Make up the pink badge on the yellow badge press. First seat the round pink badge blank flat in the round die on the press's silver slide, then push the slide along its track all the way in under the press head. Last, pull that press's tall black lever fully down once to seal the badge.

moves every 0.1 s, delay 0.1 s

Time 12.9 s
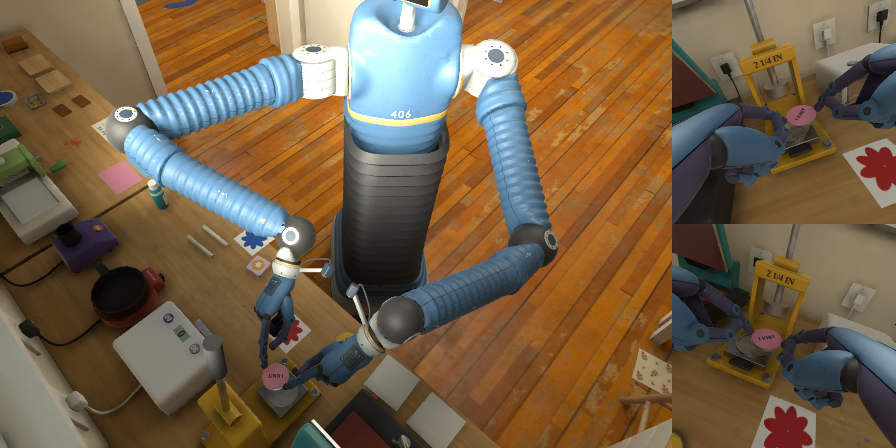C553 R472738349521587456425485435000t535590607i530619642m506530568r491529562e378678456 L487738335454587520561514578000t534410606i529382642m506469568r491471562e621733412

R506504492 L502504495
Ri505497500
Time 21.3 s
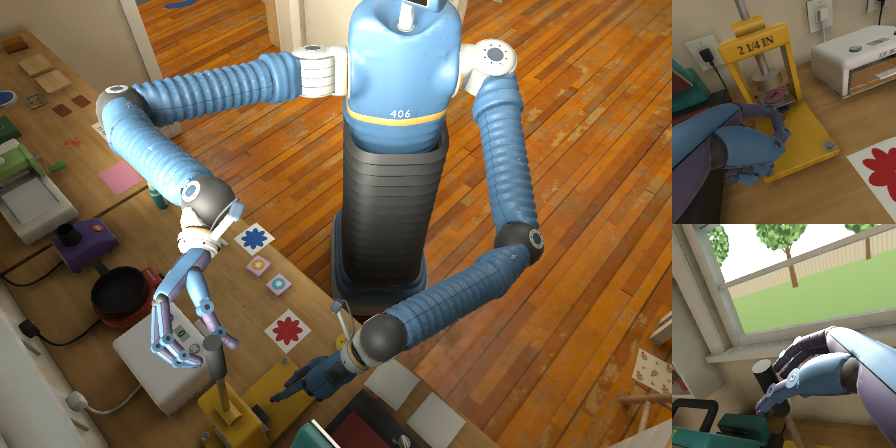C553 R455655311548544424423478440039t515514644i523567642m506569642r489569637e376666462 L483742334462588527564504576000t534410606i530376639m506469568r491471562e613729410

Rt500499500i500495500m500495500r500495500 L539478517e535497504
Rt501501500i500500499m500499499r500495500 L543478505
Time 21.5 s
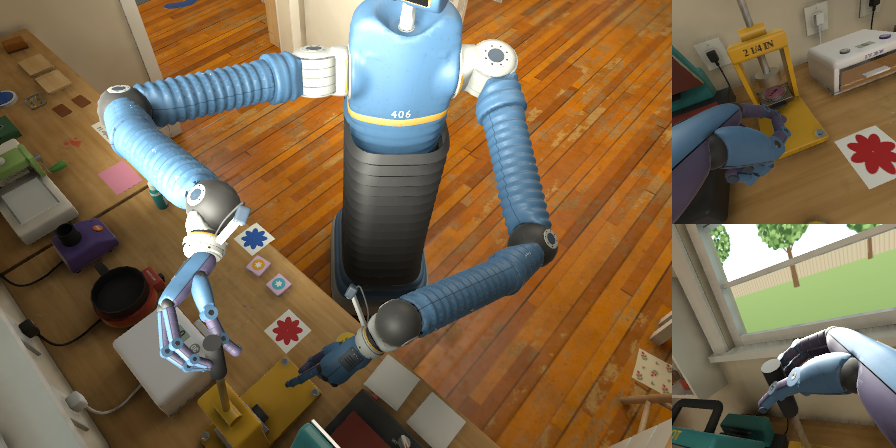C553 R456655310548544424423478440029t514519644i523561642m506563643r489562637e377665461 L490739340462588527564504576000t534410606i530380641m506469568r491471562e622731411

Rt501516500i499494497m500496497r500498499 L547477495
Rt502532499i498487495m500492496r500497499 L548476489
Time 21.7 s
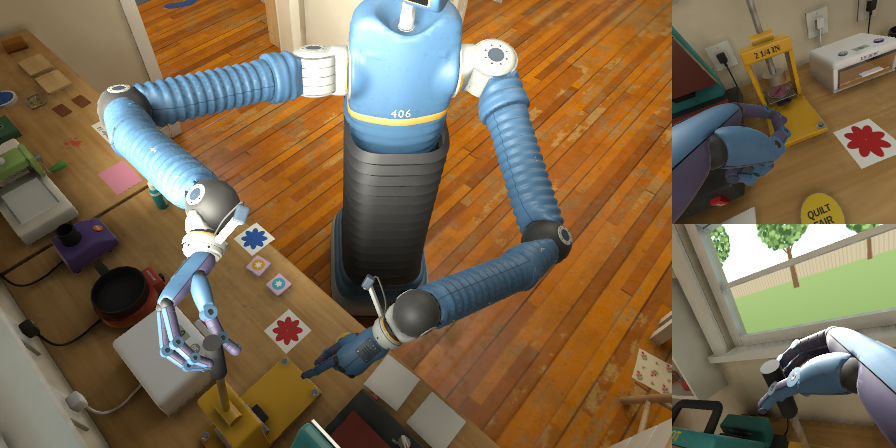C553 R456654310548544424423478440030t514517644i523561642m506563643r489560638e377665461 L499734341462588527564504577000t534410606i530381641m506469568r491471562e630729412

Rt503541496i497482492m500489495r501495498 L548475486
Ri497481492m500488495 L547475486
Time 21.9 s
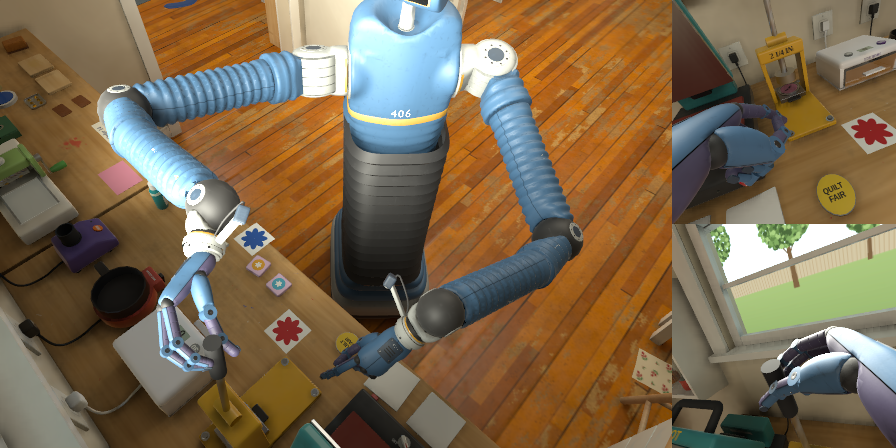C553 R456655310548544424423478440025t514522645i523560642m506563642r489561638e377665461 L509730339462588527564504576000t534410606i530381641m506469568r491471562e636727413

Rt504534496 L546476487e520487502
L545477487e520487503
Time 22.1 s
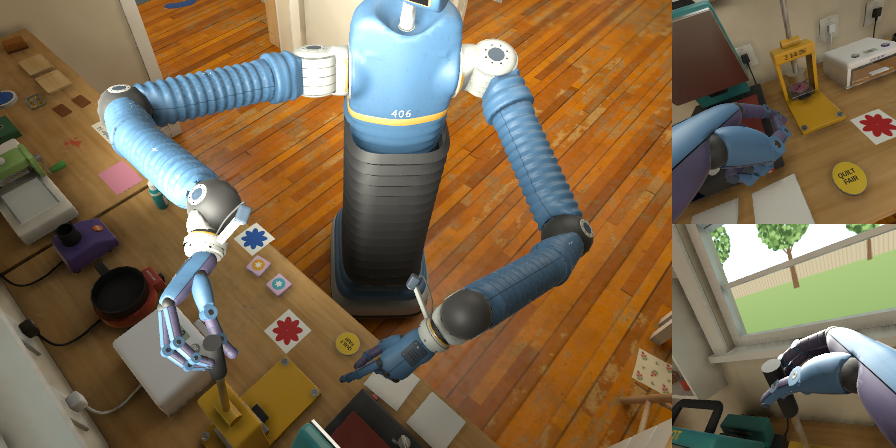C553 R456655310547544423423478440022t513525645i523560642m506563642r490561638e377665461 L519725336462588528564504576000t534410606i530381641m506469568r491471562e641725414

Rm499487495 L538480490
L528485493
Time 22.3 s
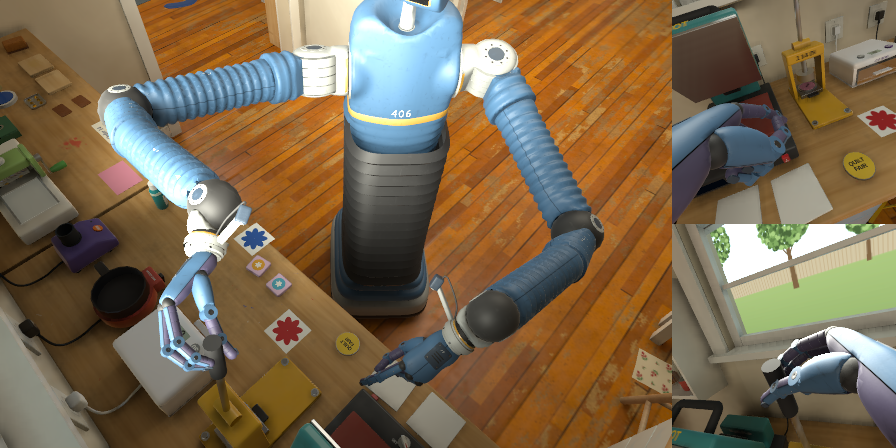C553 R456655310547544423423478440021t514525646i523560642m506563642r490561638e377665461 L529720333462588528564504576000t534410606i530381641m506469568r491471562e646722415

R500498500 L517491496
L508495499
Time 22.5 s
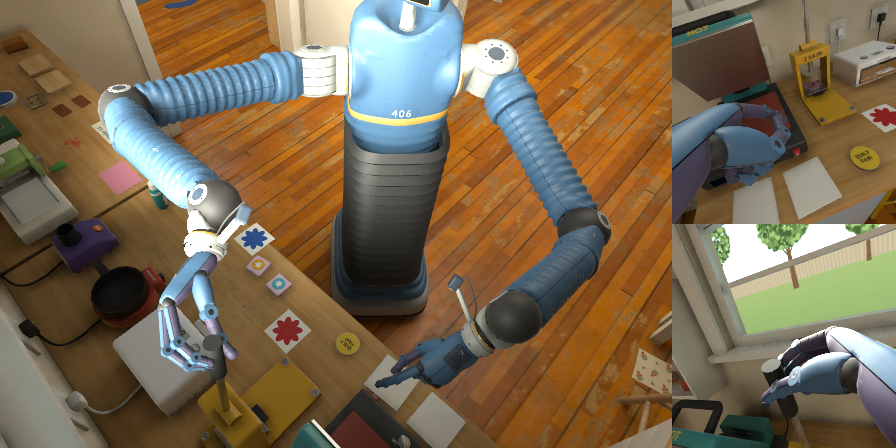C553 R456655310547543423423478440021t514526646i523560642m506563642r490561638e377665461 L535717331462588528565504576000t534410606i530381641m506469568r491471562e649721415

hold
hold
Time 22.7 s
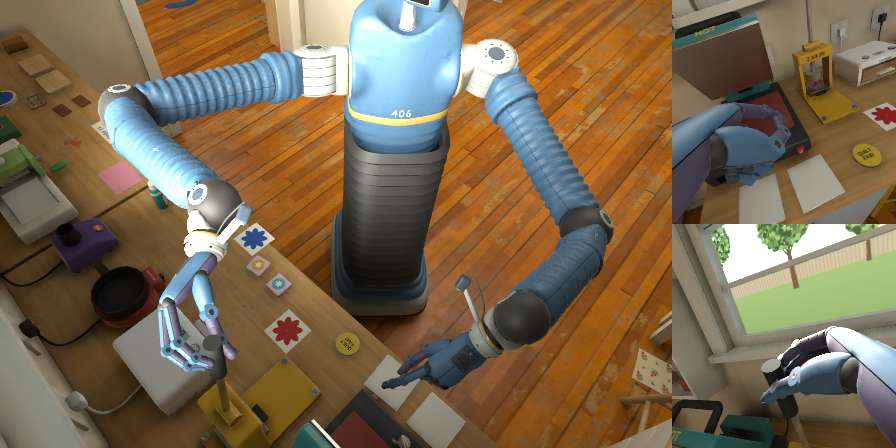C553 R456655310547543423423478440021t514526646i523560642m505563642r490561638e377665461 L537716330462588528565504576000t534410606i530381641m506469568r491471562e650720415

hold
R505499505499499502500
R509501510496499504500
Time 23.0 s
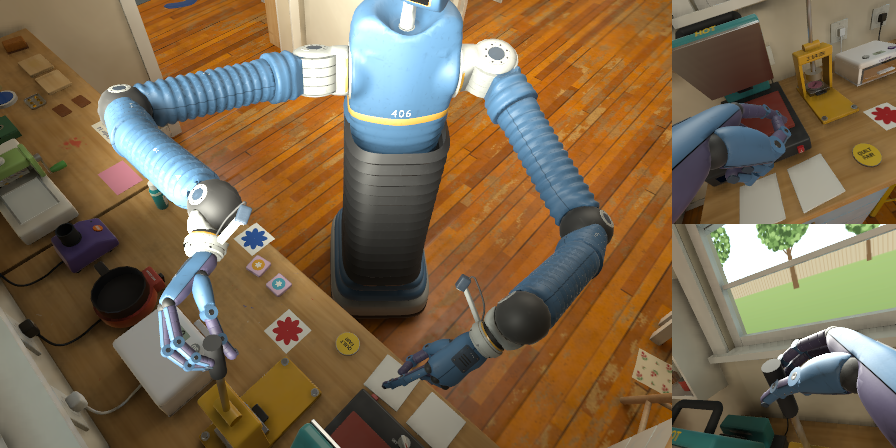C553 R456655310547543423423478440021t514526646i523560642m505563642r490561638e377665461 L537716330462588528565504576000t534410606i530381641m506469568r491471562e650720415

R515503516493498507500
R519505519492498509500
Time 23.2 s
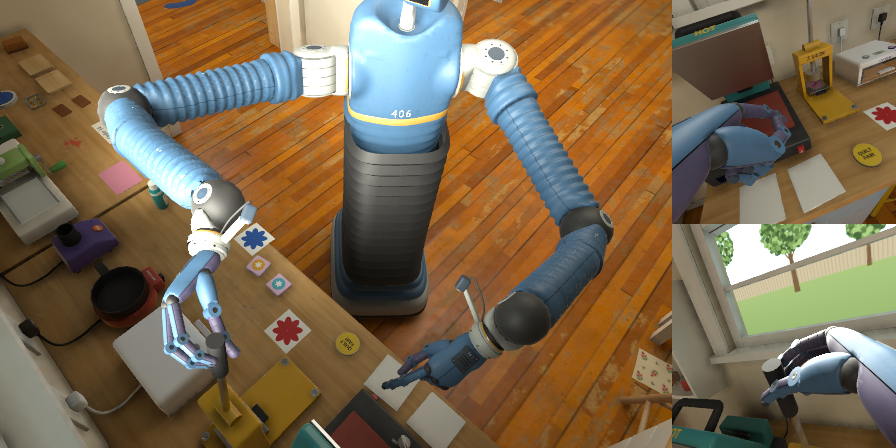C553 R457655311546543422424473441021t514527646i523561642m505563643r490561638e376666461 L536717330462588528565504576000t534410606i530381641m506469568r491471562e650720415

R520508521491498510500 L501498501
R521510521490498510500
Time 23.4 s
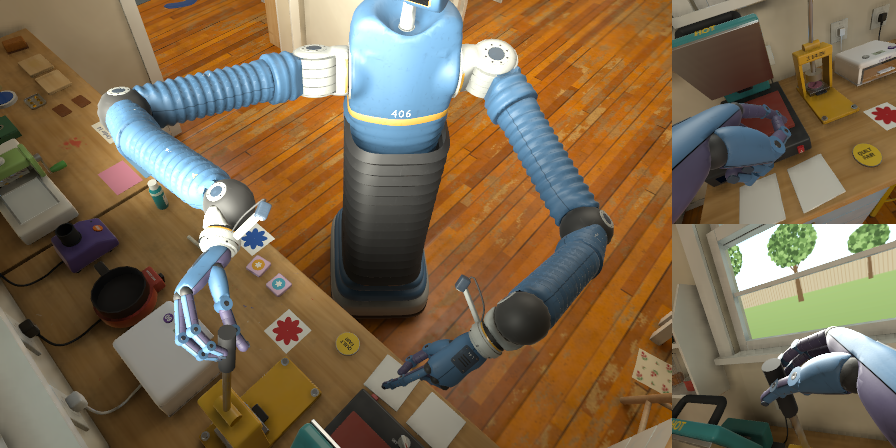C553 R461656315543541420427464442021t514527646i523561642m505563643r490561638e376668462 L536717330462588528565504576000t534410606i530381641m506469568r491471562e650720415

R520511520490498510500e498509501
R519512519491498510500
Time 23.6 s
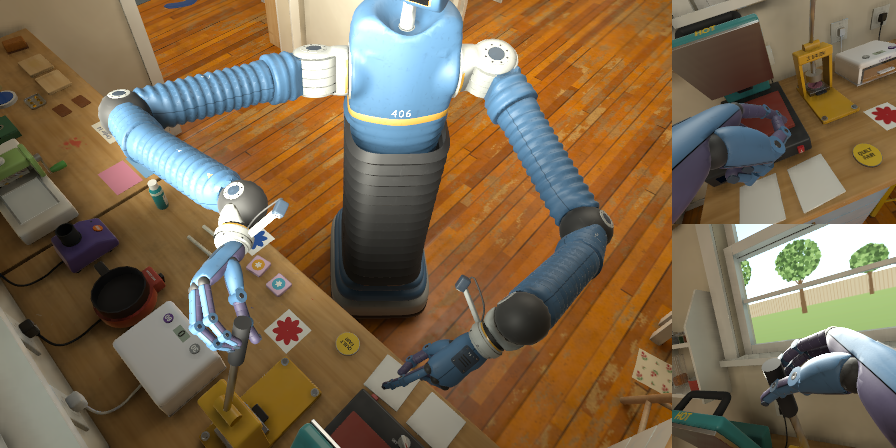C553 R465658319541538417431454445021t514527646i523561642m505563643r490561638e375670463 L537717330462588528565504576000t534410606i530381641m506469568r491471562e650720415

R519514519491498510500
R519515519491498510500
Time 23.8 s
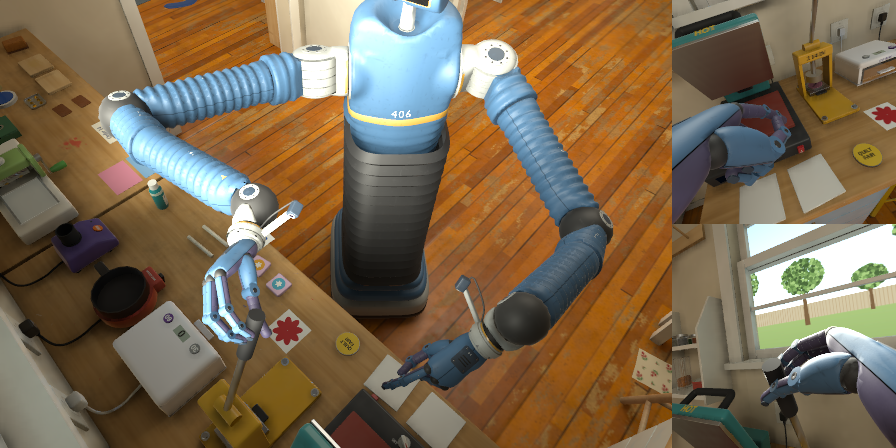C553 R468661323538535414435444448021t514527646i523561642m505563643r490561638e374672463 L536717330462588528565504576000t534410606i530381641m506469568r491471562e650721415

R518517518491498510500
R517518517491498510500
